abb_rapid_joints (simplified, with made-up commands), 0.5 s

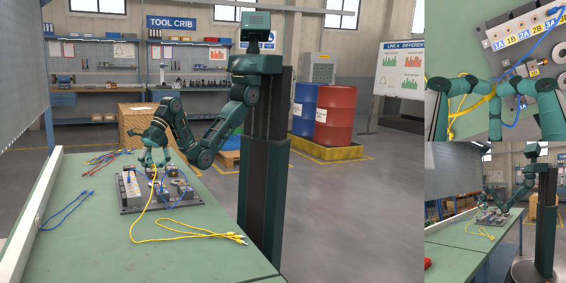R joints 12 38 118 8 -113 163, 530 -96 1024, 5 -14 -99, -99 -14 -3, 10, tips 0 -14 135, 9 5 134, -13 7 136. Torso joints 641. Base. Camera 1268 820 1414, -74 -63 -24, -65 76 2
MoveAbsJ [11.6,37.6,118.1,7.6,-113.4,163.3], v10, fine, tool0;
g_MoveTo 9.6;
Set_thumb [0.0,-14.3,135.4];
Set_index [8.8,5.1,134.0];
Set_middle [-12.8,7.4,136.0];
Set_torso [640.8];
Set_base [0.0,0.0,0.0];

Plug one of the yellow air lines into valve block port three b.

MoveAbsJ [42.2,41.7,102.5,46.8,-107.5,163.1], v400, fine, tool0;
g_MoveTo 0.0;
Set_thumb [0.0,-9.3,131.4];
Set_index [9.9,6.1,136.0];
Set_middle [-4.8,-0.6,127.9];
